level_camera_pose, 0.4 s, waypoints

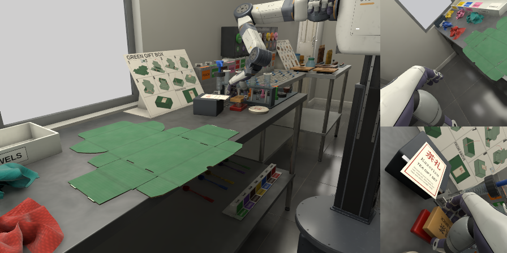R 220 290 1235, 14 96 24, -86 0 52, 50, tips 16 14 125, 21 80 126, 4 79 126, -12 74 121, -27 75 109. L 353 -53 780, 0 100 0, 71 0 70, 96, tips 15 12 123, 21 -106 124, 4 -106 125, -13 -107 122, -28 -104 102. Base. Camera 348, -1 33 94, 100 2 0
R555573559514596524414500552050t500500500i500500500m500500500r500500500l500500500 L588487445500600500571500570096t500500500i500500500m500500500r500500500l500500500 B500500500

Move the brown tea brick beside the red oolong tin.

R555578559514596524414500552036t500514498i500493500m500493499l499500500
